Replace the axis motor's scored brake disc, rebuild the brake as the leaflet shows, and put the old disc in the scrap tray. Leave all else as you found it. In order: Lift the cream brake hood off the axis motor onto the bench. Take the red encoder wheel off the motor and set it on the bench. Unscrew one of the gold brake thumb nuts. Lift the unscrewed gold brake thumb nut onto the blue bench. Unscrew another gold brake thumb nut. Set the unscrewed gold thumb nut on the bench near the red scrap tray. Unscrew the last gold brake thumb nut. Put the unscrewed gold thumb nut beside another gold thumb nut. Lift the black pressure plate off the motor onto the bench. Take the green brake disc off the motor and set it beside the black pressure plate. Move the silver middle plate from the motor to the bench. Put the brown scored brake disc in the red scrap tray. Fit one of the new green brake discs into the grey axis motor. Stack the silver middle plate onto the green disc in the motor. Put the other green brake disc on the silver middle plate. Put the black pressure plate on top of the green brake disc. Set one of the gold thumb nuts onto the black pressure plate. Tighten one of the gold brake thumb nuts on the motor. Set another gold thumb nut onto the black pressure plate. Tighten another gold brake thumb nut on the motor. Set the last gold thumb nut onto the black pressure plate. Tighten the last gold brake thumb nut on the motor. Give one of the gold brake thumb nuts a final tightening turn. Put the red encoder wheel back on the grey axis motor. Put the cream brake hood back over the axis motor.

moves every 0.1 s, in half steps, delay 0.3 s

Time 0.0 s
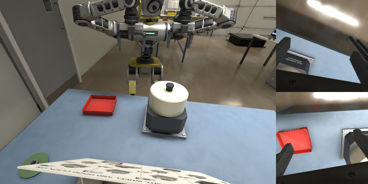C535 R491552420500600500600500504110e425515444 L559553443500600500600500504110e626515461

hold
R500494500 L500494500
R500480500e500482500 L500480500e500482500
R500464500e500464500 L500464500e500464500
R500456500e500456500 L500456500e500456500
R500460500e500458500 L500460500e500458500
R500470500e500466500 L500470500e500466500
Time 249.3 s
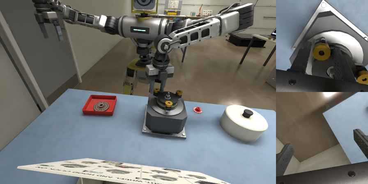C535 R382544438500600500590500457110e382521503 L523586375500600500597500526039e591509387

hold
hold
L500500500500546500500e500498500
L500500500500592500500
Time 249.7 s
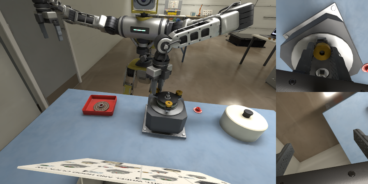C535 R382544438500600500590500457110e382521503 L523586375500600500578501563029e591509387

L500500500500608500500
L500500500500608500500e502506499
L501500502500608500500
L503500501500608500500
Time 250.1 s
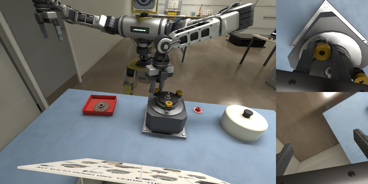C535 R382544438500600500590500457110e382521503 L523586375500600500597500524029e591509387

L503500501500610500500e504508500
L503500501500610500500
L503500501498608501500
L503500501498608501500e503506501
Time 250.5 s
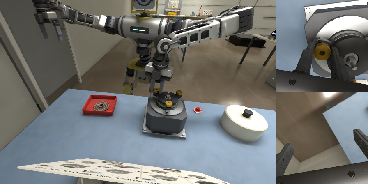C535 R381544438500600500590500457110e382521503 L523586375500600500584501446029e592512386

L503500501500608500500
L504500500499608498500
L503500498499610498500e502504499
L503500498499610498500
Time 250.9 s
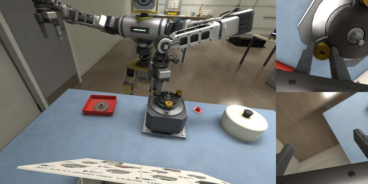C535 R381544438500600500590500457110e382521503 L522586375499600500528500404029e592513386

L502500499498608501500
L502500499498608501500e503504501
L502500499497610499500
L502500499497610499500
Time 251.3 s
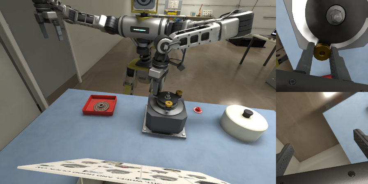C535 R381544438500600500590500457110e382521503 L523586375500600501440500420029e592515386

L502500499498608501500e503506501
L502500499500608500500
L502500499500610500500e500502500
L502500499498604501500
